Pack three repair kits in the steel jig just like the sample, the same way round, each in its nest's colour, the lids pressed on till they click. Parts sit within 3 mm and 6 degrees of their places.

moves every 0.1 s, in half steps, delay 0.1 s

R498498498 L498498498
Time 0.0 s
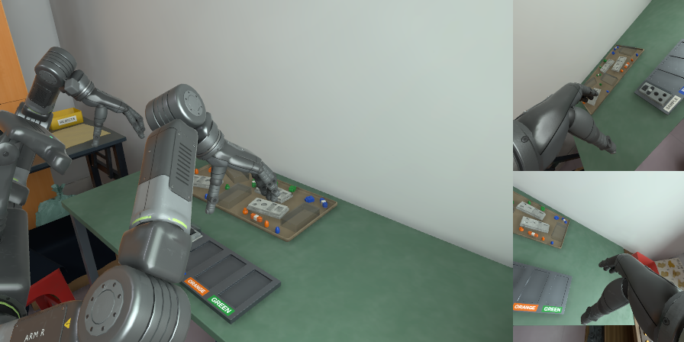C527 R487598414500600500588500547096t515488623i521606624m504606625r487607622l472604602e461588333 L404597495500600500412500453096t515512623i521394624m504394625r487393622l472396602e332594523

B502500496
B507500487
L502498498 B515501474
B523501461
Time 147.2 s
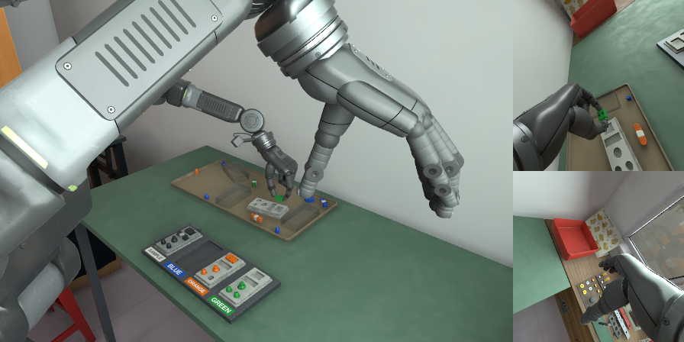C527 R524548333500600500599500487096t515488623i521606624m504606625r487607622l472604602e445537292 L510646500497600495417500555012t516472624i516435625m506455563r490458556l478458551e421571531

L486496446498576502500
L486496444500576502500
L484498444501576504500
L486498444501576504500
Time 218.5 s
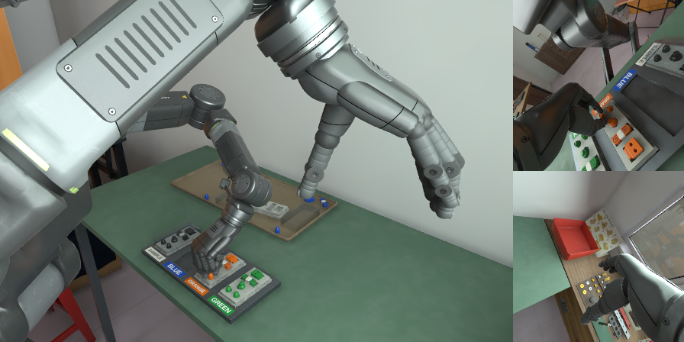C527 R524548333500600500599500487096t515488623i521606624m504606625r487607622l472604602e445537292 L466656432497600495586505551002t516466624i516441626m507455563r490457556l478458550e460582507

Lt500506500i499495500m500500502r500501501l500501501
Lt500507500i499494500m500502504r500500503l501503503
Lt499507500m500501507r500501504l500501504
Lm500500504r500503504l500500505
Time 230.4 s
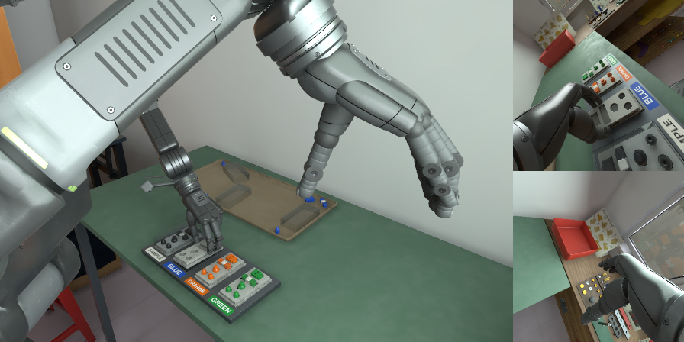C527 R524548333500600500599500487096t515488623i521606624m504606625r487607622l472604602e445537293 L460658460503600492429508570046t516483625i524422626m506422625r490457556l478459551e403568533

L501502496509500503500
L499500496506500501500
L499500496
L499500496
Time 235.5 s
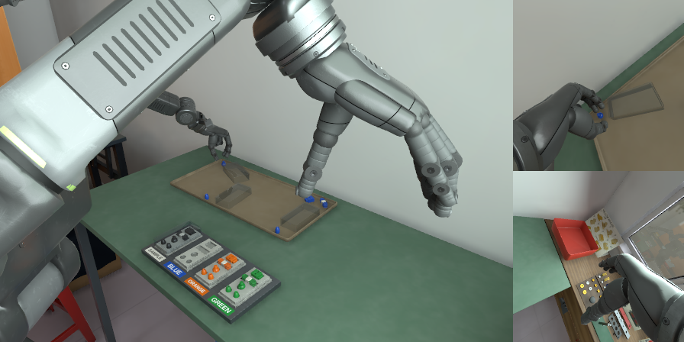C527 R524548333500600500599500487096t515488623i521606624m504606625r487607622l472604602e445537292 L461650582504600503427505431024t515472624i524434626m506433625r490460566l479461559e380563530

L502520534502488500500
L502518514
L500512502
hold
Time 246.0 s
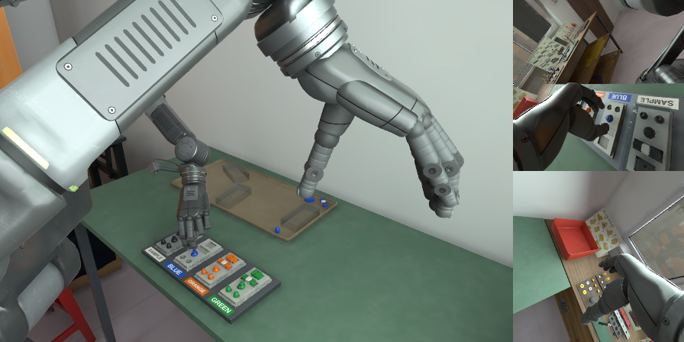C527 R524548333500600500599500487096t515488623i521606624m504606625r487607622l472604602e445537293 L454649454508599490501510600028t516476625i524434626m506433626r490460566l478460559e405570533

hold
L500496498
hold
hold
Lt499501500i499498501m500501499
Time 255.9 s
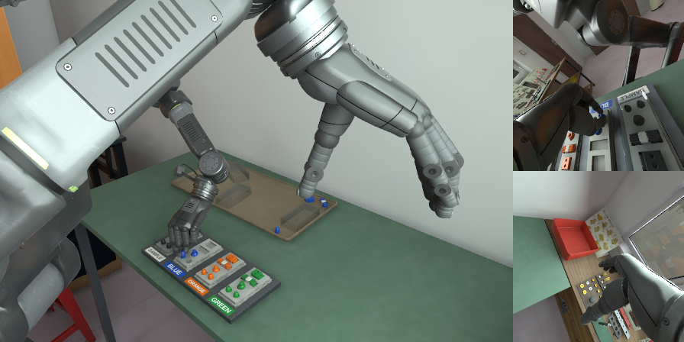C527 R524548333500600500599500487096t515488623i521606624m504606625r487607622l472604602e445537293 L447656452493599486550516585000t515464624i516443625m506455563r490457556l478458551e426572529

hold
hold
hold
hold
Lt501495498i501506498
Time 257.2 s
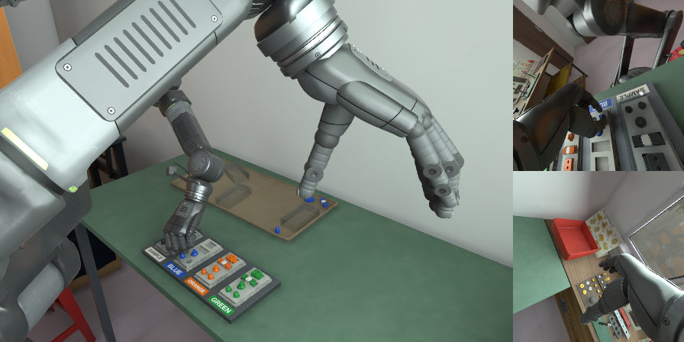C527 R524548333500600500599500487096t515488623i521606624m504606625r487607622l472604602e445537293 L446657451499600496551504586006t515468624i516437625m507456565r490458558l478459552e427572529

Lt500508501
Lm500499504r500500503l500500503
Lm500500502r500500502l500500502
L500492500m500500502r500500502l500500502
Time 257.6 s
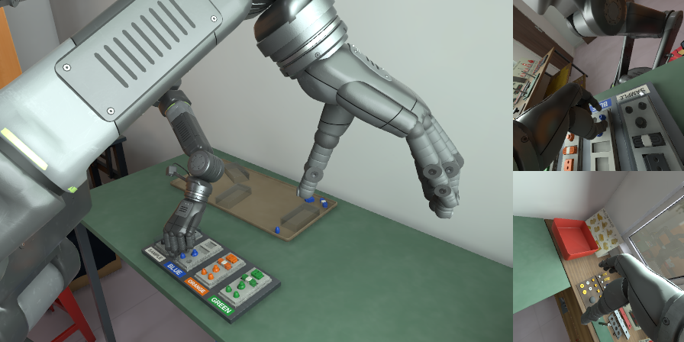C527 R524548333500600500599500487096t515488623i521606624m504606625r487607622l472604602e445537293 L446657451499600496550504586011t515471624i515435626m507456572r490459564l478460557e427572529

L500480500t500506501
L513462506500492500500t500501500m500500502r500500501
L535446516500476500500t500496500l500501501
L564450531500456500500
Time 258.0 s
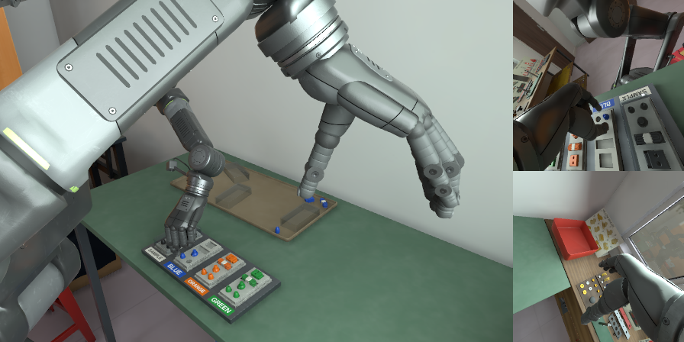C527 R524548333500600500599500487096t515488623i521606624m504606625r487607622l472604602e445537293 L448652452499600496547504588015t515476625i515435626m507457574r490459565l478460559e425571530

L589470545500440500500t500496500
L607490553500430502500
L611498556500428502500
L613498555500428500500
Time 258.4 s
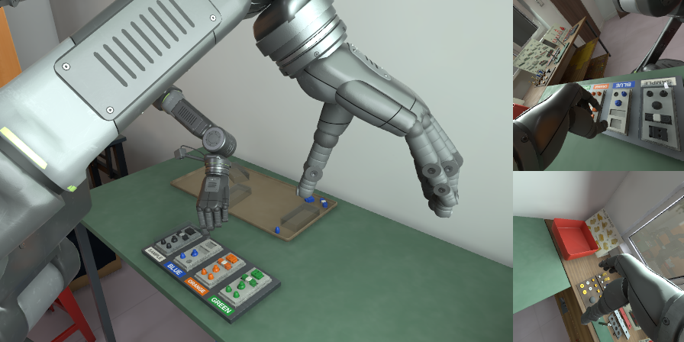C527 R524548333500600500599500487096t515488623i521606624m504606625r487607622l472604602e445537293 L467647461500600495507505600010t515471625i515435626m507457574r490459566l478461560e417571532

L611498556500426498500
L613498555500426498500
L611500556500426498500
L604504551500432498500
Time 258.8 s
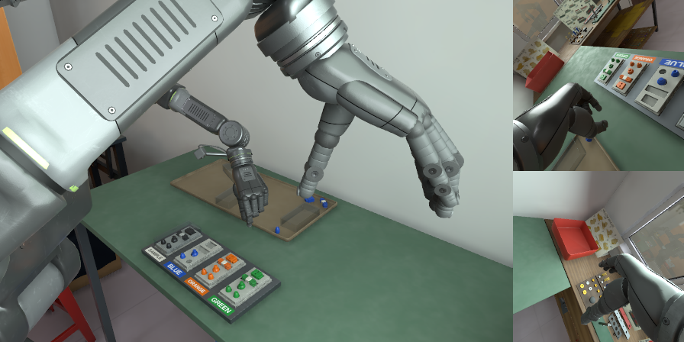C527 R524548333500600500599500487096t515488623i521606624m504606625r487607622l472604602e445537293 L490647473502600495457505590010t515471625i515435626m507457574r490459566l478461560e417570531

L591512545502440498500
L564522531502456500500
L535532516502474498500
L511532504
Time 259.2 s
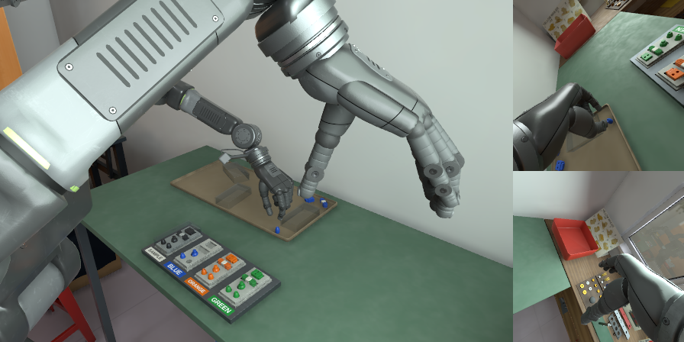C527 R524548333500600500599500487096t515488623i521606624m504606625r487607622l472604602e445537293 L506650481503600496427505568010t515471625i515435626m507457574r490459566l478461560e424571530

L502524500
L500512498
L498504498500500500500
hold
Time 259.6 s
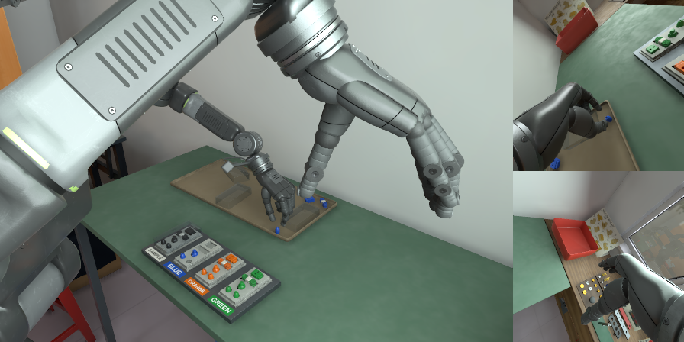C527 R524548333500600500599500487096t515488623i521606624m504606625r487607622l472604602e445537292 L507655482504600496426505567010t515471625i515435626m507457574r490459566l478461560e426571529

hold
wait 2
L498510498
L498522498
L498528498
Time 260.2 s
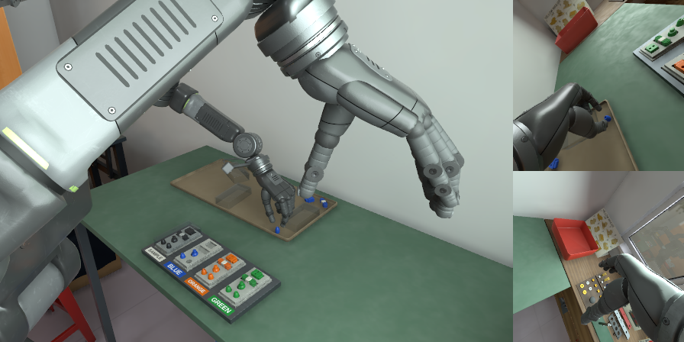C527 R524548333500600500599500487096t515488623i521606624m504606625r487607622l472604602e445537292 L507656482504600496426505567010t515471625i515435626m507457574r490459566l478461560e427572529

L498522498
L496512499
L498502498
hold
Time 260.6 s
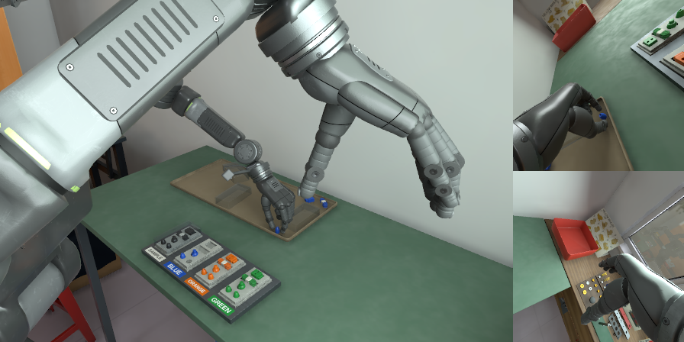C527 R524548333500600500599500487096t515488623i521606624m504606625r487607622l472604602e445537293 L507660482504600496426505567010t515471625i515435626m507457574r490459566l478461560e429573528

L498498498
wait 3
Lt500494500i500505500
hold
Lt500494500i501506500
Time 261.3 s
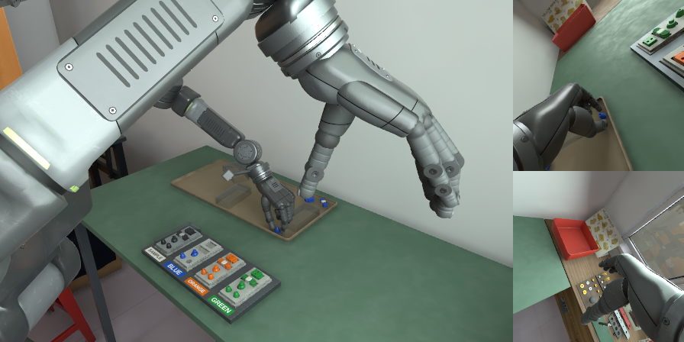C527 R524548333500600500599500487096t515488623i521606624m504606625r487607622l472604602e445537293 L507661482504600496426505567006t515468625i515437626m507457574r490459566l478461560e429573528

Lt500494500i501506500
Lt500494500i501506500
Lt500496498i500504498l501500499
Lt501492497i501508497m500500498r500500498l501499498
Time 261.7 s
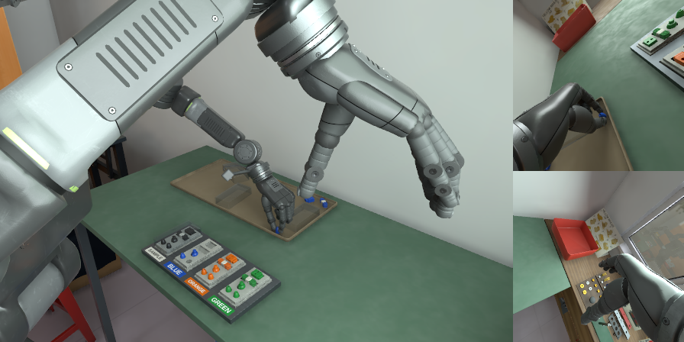C527 R524548333500600500599500487096t515488623i521606624m504606625r487607622l472604602e445537293 L507660482504600496426505567000t515464626i516441627m507457574r490459566l478461560e429573528

Lt501488495i502512495m500500497r500500497l501500497
L500490498i502511496m500500497l501500497
L500476498t501488496i502512496m500500497r500500497
L493450493500506500500m500500497r500500497l501500497
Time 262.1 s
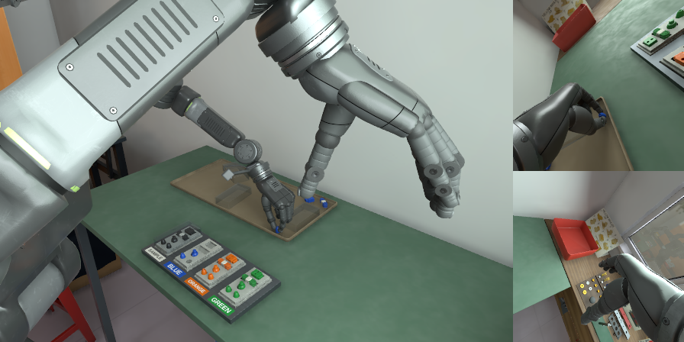C527 R524548333500600500599500487096t515488623i521606624m504606625r487607622l472604602e445537293 L507660482504600496426505567000t515464624i516442625m507457571r490459563l479461557e429573528

L481422487498516500500m500500497
L463422476497534505500m500500497r500500497l500500498
L443448463495556507500m500500497l500500498
L429480453493570509500m500500497r500499497l500499498
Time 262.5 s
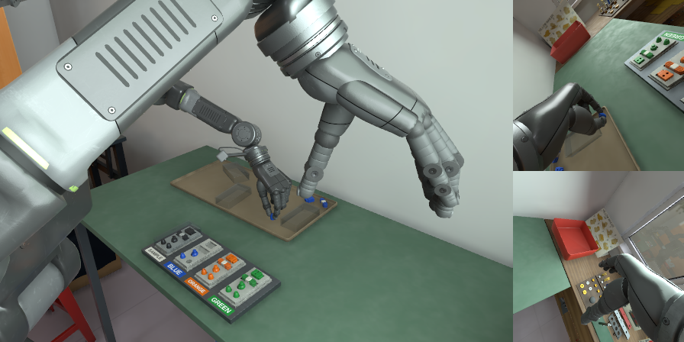C527 R524548333500600500599500487096t515488623i521606624m504606625r487607622l472604602e445537292 L502647478501600495437505578000t515464624i516442625m507456567r491460559l479461554e423571530

L426494448494576511500e526494496
L424498446496578513500m500500497l500499499
L426496446498576513500m500499498r499499499l500499499
L422500447498576514500
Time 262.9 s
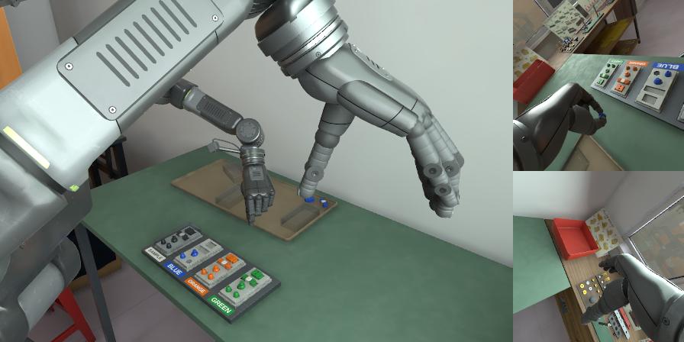C527 R524548333500600499599500487096t515488623i521606624m504606625r487607622l472604602e445537293 L487645469491599493483505598000t515464624i516442625m507456564r491459557l479460552e427570529

L424500446500576514500
L424498446502576514500m500499499r500499499l500499499
L421498445504576511500e569494466
L422498447506576511500e576496456
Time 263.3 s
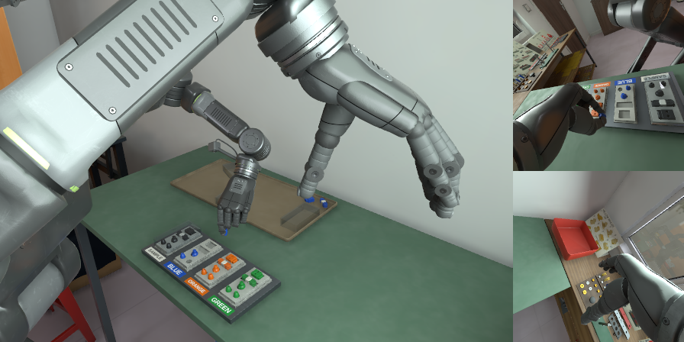C527 R524548333500600500599500487096t515488623i521606624m504606625r487607622l472604602e445537293 L472646458481598502534505594000t515464624i516442625m507455563r490458556l478459551e437571525

L421498445508576511500e581496449
L426504448508570509500
L433514455507564507500
L449526466505548505500
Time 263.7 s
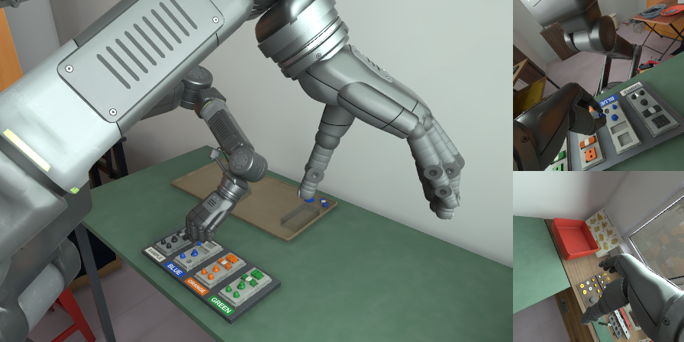C527 R524548333500600500599500487096t515488623i521606624m504606625r487607622l472604602e445537293 L457646449480596517576504565000t515464624i516442625m507454563r490457556l478458551e452570516

L470536481503526504500
L486536492500510502500
L496526499
L498512500
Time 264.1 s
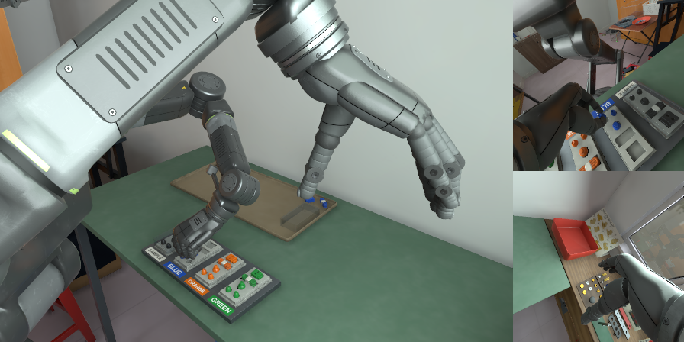C527 R524548333500600500599500487096t515488623i521606624m504606625r487607622l472604602e445537293 L452653445481595523586505551000t515464624i516442625m507454563r490457556l478458551e461574508

hold
hold
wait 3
L500502500
L498506502498500498500
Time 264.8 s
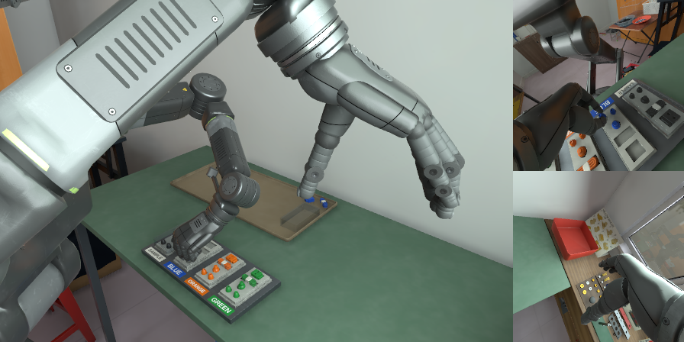C527 R524548333500600500599500487096t515488623i521606624m504606625r487607622l472604602e445537293 L452654445481596522586505551000t515464624i516442625m507454563r490457556l478458551e461575507

L498506502
L498504500
L501502496
L501500494498500498500
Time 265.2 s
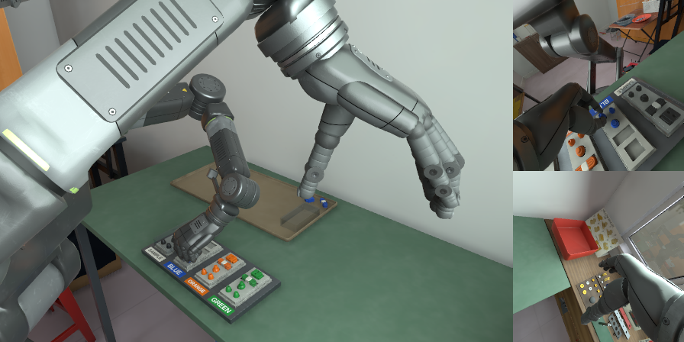C527 R524548333500600500599500487096t515488623i521606624m504606625r487607622l472604602e445537293 L452656446481596521586505551000t515464624i516442625m507454563r490457556l478458551e461575508

L498498498484500493500
L493500507473500484500
L492502512464500480500e439492555
L492502512466500480500
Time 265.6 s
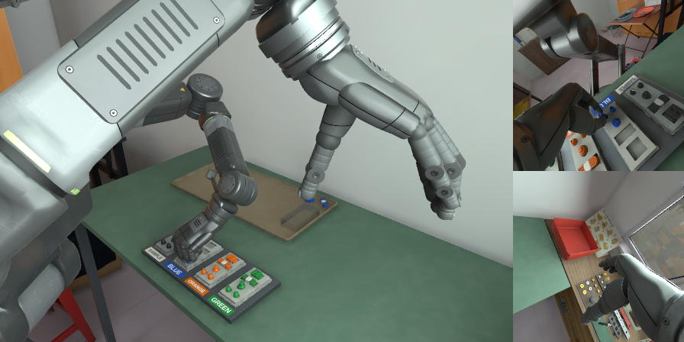C527 R524548332500600500599500487096t515488623i521606624m504606625r487607622l472604602e445537293 L452656445486598512586506551000t515464624i516442625m507454563r490457556l478458551e457576512

L493500507477500486500
L495500505
hold
hold
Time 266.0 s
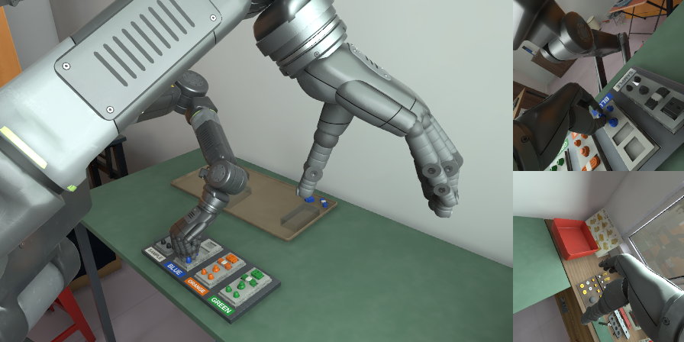C527 R524548333500600500599500487096t515488623i521606624m504606625r487607622l472604602e445537292 L451657446496600496587505550000t515464624i516442625m507454563r490457556l478458551e448575519

hold
hold
Lt502491497i501509497
Lt501497499i501503499
Lt500501500i500499500
